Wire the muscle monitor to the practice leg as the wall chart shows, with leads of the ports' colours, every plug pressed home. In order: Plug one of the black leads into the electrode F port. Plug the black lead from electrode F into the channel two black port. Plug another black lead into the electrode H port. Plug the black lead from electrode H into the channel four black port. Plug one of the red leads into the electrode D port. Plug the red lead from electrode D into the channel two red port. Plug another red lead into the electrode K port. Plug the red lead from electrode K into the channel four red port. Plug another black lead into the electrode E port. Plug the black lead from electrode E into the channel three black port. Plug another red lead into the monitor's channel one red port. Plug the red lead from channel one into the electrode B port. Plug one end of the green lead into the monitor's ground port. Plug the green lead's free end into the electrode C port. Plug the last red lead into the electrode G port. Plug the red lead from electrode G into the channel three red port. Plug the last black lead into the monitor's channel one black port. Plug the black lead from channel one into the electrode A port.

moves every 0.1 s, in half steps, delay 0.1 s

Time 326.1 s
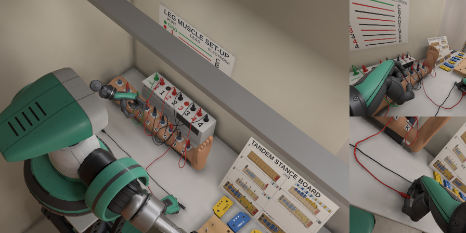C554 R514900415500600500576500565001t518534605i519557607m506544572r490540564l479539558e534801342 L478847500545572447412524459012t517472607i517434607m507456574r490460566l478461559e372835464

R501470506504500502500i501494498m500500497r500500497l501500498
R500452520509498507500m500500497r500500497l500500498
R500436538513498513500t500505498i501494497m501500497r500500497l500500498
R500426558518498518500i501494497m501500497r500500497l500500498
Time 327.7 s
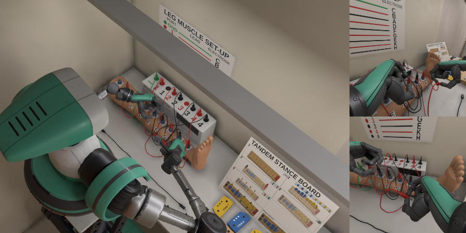C554 R510859472456579544571501570001t518534606i519556608m507545563r490543556l478542551e542797357 L499846496551567446414534461012t517472607i517434607m507456574r490460566l478461559e387839467

R492492545511500509500e497516530 L524516462
R496500522 L510512483500500498500t500500499
hold
L500498498
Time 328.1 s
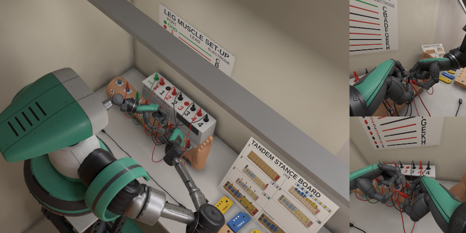C554 R509856483450571550570500571001t518534606i519556608m507545563r490543556l478542551e542800364 L505850487553565446416538462013t517472607i517434607m507456574r490460566l478461559e388840461

Lt500499500
hold
hold
Lt501499500
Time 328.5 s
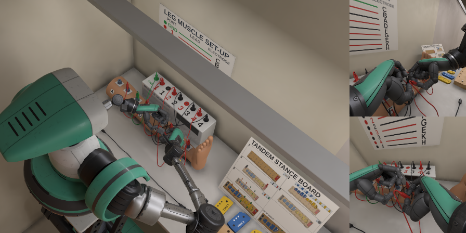C554 R509856483450571550571500571001t518534606i519556608m507545563r490543556l478542551e542800364 L505850487554565446416538462012t517472606i517434607m507456574r490460566l478461559e388840461

Rt500507497i502492495 L502500498500500502500
Ri502491495 L503502494499498506500
L507506491499496510500
L510512485499496512500
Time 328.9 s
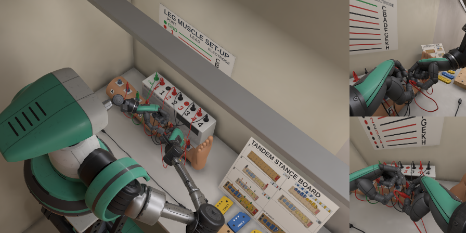C554 R509856483450571550571500571001t518535606i520556608m507545563r490543556l478542551e542800364 L505850487553566447415536461012t518472606i517434607m507456574r490460566l478461559e389840461

L512514483t500499500e499498506
Rt501509496 L514516483502498504500e495498512
L511516487t500495500i501505500e497498510
L509514491
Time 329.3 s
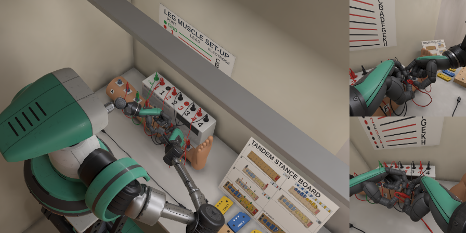C554 R509856483450571550571500571001t518535606i521556608m507545563r490543556l478542551e542800364 L507853484550569447414531460011t518471606i517434607m507456574r490460566l478461559e389840462

L505508494t500498500i500505500
Lt500503500i500505500
hold
Li500505500
